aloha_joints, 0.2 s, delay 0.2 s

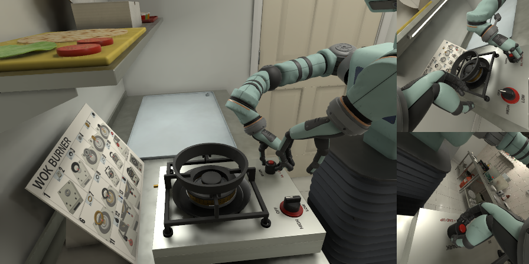R joints 90 14 -66 58 147 -101 -48, 458 101 108, 0 0 -100, -74 67 0, 26, tips 13 19 104, 20 57 105, 5 58 105. L joints 95 96 -75 108 127 -66 16, 497 311 256, 0 0 -100, -82 57 0, 22, tips 13 -22 104, 20 -56 105, 5 -56 105. Torso joints 240. Base. Camera 721 668 537, -8 -88 -47, -99 12 -4
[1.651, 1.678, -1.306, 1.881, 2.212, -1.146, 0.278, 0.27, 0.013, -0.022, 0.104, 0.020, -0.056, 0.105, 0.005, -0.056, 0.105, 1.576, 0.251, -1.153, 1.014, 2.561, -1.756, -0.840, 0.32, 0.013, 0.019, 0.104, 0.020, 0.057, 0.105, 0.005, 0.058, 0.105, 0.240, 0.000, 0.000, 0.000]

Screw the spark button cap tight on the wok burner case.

[1.653, 1.679, -1.305, 1.880, 2.215, -1.149, 0.278, 0.26, 0.013, -0.023, 0.104, 0.020, -0.056, 0.105, 0.005, -0.057, 0.105, 1.562, 0.469, -1.254, 1.423, 2.158, -1.180, -0.292, 0.13, 0.013, 0.027, 0.102, 0.019, 0.053, 0.105, 0.005, 0.054, 0.104, 0.239, 0.000, 0.000, 0.000]
